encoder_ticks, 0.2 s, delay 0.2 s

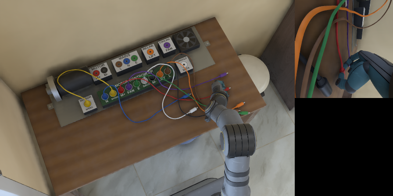R joints 19 34 -2 119 40 -30 -77, 484 -243 4, -3 -68 -73, 100 -4 0, 3, tips 15 27 90, 16 49 91, 6 36 59. Torso joints 493. Base. Camera 90 265 1424, 32 -13 -94, -41 -91 -1
2264,2434,2030,3402,2497,1702,1169,3,15,27,90,16,49,91,6,36,59,493,0,0,2048

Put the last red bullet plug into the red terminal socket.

2253,2345,2025,3429,2529,1767,1148,0,16,39,84,18,37,85,6,36,56,493,0,0,2048
